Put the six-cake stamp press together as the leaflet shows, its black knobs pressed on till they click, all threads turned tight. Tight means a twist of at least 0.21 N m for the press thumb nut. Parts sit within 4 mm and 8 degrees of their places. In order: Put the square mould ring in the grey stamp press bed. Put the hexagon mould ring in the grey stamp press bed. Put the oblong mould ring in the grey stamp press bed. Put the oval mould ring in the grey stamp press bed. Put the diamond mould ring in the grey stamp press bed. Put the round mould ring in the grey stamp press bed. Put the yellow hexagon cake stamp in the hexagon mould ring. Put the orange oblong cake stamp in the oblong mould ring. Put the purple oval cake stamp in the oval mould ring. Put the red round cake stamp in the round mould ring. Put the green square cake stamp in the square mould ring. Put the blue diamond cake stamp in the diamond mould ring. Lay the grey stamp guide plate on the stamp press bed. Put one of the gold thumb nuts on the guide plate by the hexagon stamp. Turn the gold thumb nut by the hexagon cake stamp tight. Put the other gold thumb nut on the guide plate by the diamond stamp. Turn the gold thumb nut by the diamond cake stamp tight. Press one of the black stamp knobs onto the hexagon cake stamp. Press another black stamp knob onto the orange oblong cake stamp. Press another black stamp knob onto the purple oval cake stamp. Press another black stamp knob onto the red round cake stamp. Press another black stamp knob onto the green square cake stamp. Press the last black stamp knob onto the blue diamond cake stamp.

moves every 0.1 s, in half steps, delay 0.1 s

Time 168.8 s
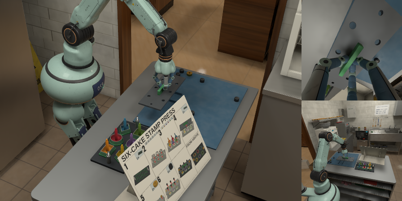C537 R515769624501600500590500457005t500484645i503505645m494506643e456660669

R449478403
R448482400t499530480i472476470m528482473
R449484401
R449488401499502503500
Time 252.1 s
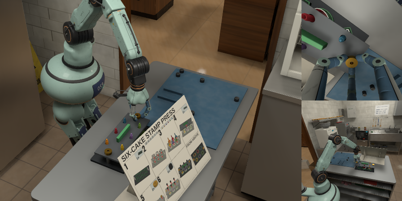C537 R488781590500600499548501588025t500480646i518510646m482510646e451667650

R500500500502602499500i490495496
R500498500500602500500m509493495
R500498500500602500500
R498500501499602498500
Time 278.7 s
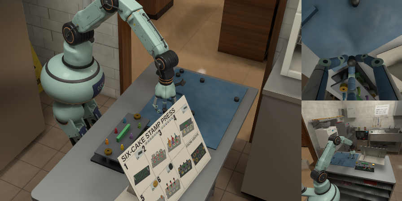C537 R515778594501600500508500400020t500482646i516509646m485509646e461674650

R443478427501466502500
R443480427499466503500
R442480425498464501500
R442480425498464501500
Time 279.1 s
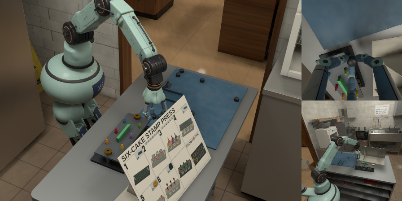C537 R502773578500600500534500406020t500482646i516509646m485509646e456676643

R443482427500464500500
R442484425500464500500
R442486425498466501500
R439488424498470501500
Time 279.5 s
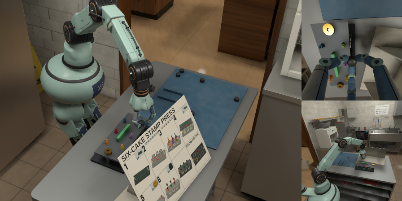C537 R491769563501600501555500417020t500482646i516509646m485509646e452680636

R442490425498476501500
R449494433498486501500
R457498445500494500500
R470506462
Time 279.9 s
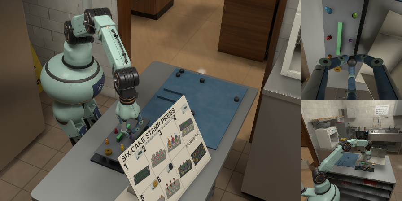C537 R478767546501600500570499428020t500482646i516509646m485509646e445690624

R481510477
R492508490
R499502496498500501500
hold
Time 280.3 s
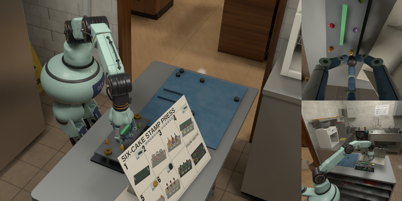C537 R475769541501600500570500428020t500482646i516509646m485509646e444694622

hold
hold
R498508501
R499516503
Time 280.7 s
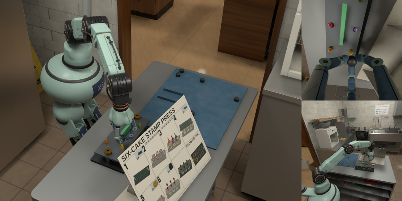C537 R475769541501600500570499429020t500482646i516509646m485509646e444693622

R499518503
R500518500
R500520500
R498520501
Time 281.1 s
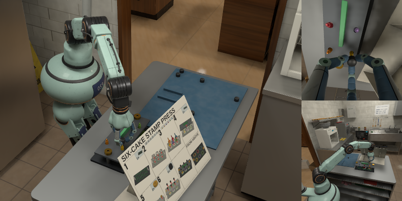C537 R474773541501600500570499428020t500482646i516509646m485509646e445694622

R498518501
R500516500
R500510500
hold
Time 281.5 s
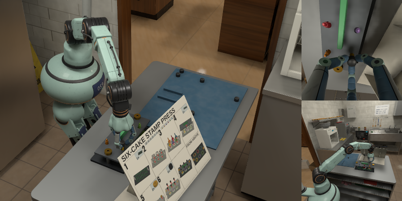C537 R474776542501600500570499428020t500482646i516509646m485509646e445695622

R500500500
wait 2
Rt500506498i492495496m508496497
Rt500512495i484491491m515492492
Rt500517491i477487485m521488486
Rt500517491
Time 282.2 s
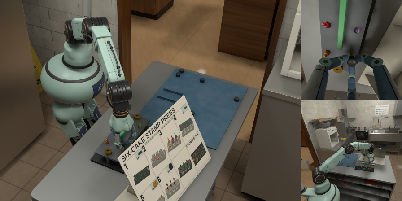C537 R474777542501600500570499428018t500483646i515509646m486508646e445695622

Rm521488486
R500504500
R500508500
R500512500m520488487
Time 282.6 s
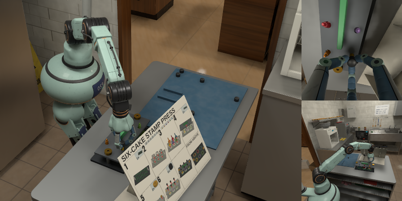C537 R474777542501600500570499428017t500484646i515508646m486508645e445695621

R500510500
R500512500
R500516500
R500520500
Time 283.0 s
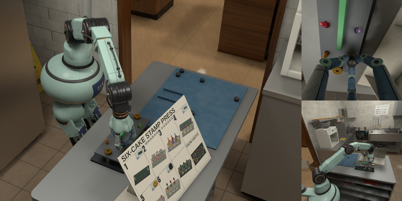C537 R474778542501600499570499428017t500484645i514508645m486508645e445695621

R500522500
R500524500i479489488m521488487
R501502497
hold
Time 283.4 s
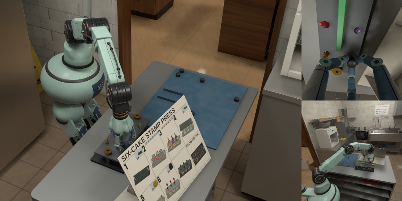C537 R474779542501600499570499429016t500484645i514508644m485508645e445695621

Ri479488487
hold
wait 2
R500502500t500509496i488493494m512493494
Rt500501500i499499500m501499500
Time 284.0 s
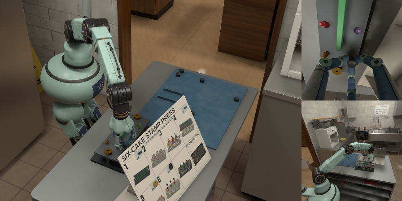C537 R474778541501600500570499428017t500484645i514508645m485508645e445696621

R500500500t500498500i502501500m499501500
R500496500t500496500i503502500m497502500
R500482500t500496499i503502499m497502499
R503464503i502501500
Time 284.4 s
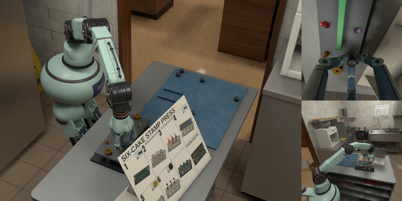C537 R474778542501600500570499428023t500480646i517509645m483509646e445695622

R521458522500498500500t500498500i502501500m498501500
R541464545t500498501i502502501m498502501
R558474564500494500500t500498501i503502501m498502501
R566486574500490500500t500498501m498502501
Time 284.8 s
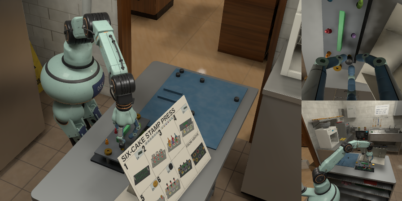C537 R481770548501600500571499429029t500477646i519511645m480511645e448686628

R570492579500486500500
R571496581500482500500i501501501
R570500579503482501500
R570504579503482501500t500499500
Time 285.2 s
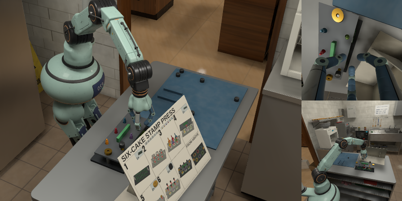C537 R494768564501600499578499437032t500476646i521512646m479512646e452679637

R572506579502482499500
R574506580502482499500
R574510578500482500500
R575512576500480500500
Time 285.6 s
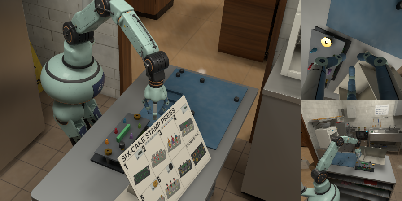C537 R511769584500600500586500450033t500475646i521512647m479512646e461675648

R576512571502482499500
R578516570502482499500
R581520567500482500500
R582524565500482500500
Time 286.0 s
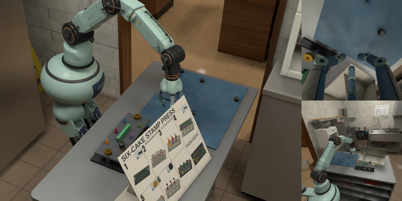C537 R526772598500600500592500461033t500475646i521512647m479512646e466676653

R582532558502484499500
R579536551501488497500
R566542536
R548542523499496498500
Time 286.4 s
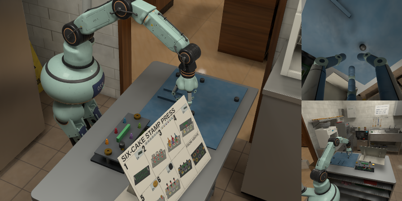C537 R545780612500600500596500472033t500475646i521512647m479512646e479686657

R529536511
R515528505
R504516501
hold
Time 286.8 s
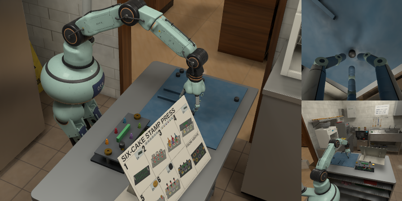C537 R551787615500600500596500473033t500475646i521512647m479512646e482691657

hold
R500500500
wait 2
R498512501
R499522503501500502500
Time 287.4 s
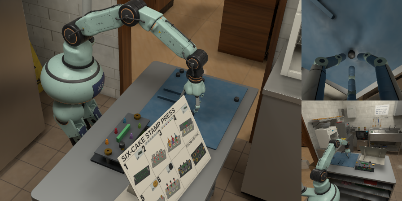C537 R551787614501600500596499473033t500475646i521512647m479512646e482691657

R499528503
R500528500
R500526500
R500522500
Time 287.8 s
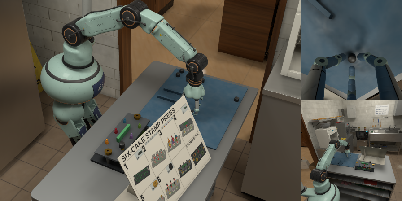C537 R550793615500600500596500473033t500475646i521512647m479512646e483694656

hold
R500504500
hold
Ri501500500
Rt500505500i496498500m503498500
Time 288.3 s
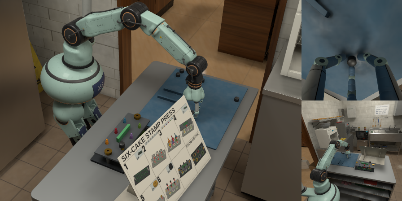C537 R550795615500600500596500473033t500475646i521512647m479512646e484695656

hold
Rm503498500
Rt500504500i496498500m504498500
Rt500501500i499499500m501499500
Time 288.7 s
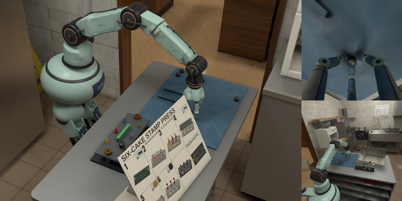C537 R550795615500600500596500473023t500481646i517510646m483510646e484695656

Rt500503499i496497499m504498499
Rt500505498i493496497m506496497
hold
Rt500505498
hold
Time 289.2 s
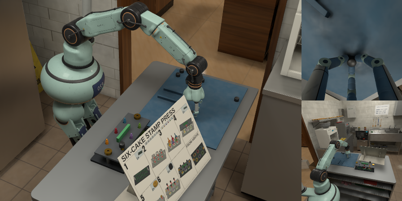C537 R550796615500600500596500473020t500482646i515509646m484509646e484695656

hold
R500482500
R495464498
R481448488
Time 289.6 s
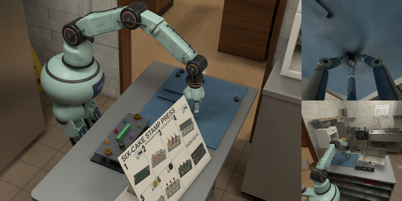C537 R550792615500600500596500473020t500482646i515509646m484509646e483693656

R464444476
R447446463
R433452453
R422458447
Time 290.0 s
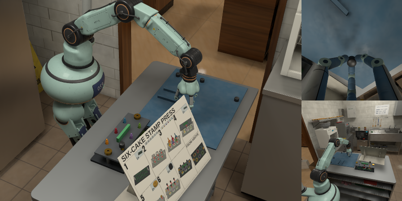C537 R539780607500600500596500473020t500482646i515509646m484509646e475683655

R420466445
R419470444
R419474444
R416478442
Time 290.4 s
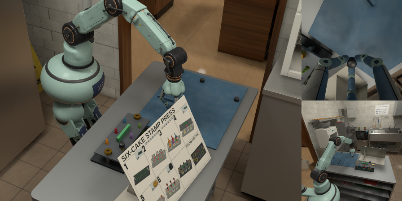C537 R524774596500600500596500473019t500483646i515508646m484509646e467678652

R416480442
R416482442
R416484442499500503500
R414486443
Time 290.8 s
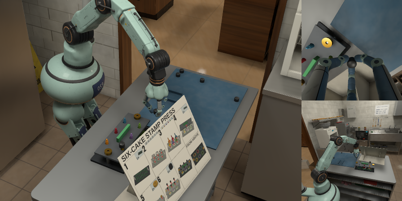C537 R504769581500600500596500473019t500483646i515508646m484509646e456673646

R414488443
R416488440
R416490440
R416494442i495499498m506497498
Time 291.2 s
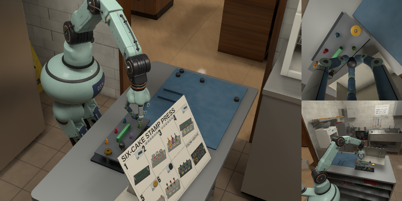C537 R485767568500600500596500473019t500483646i515508646m484509646e448673641

R416496442
R419498444
R422500447
R431504454
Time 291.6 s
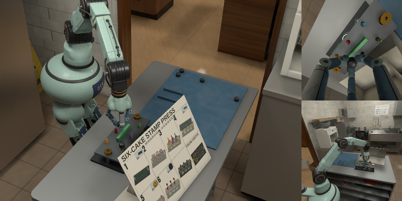C537 R469766557500600500596500473019t500483646i515508646m484509646e443675636

R447508463
R464510475
R478512484
R489508493
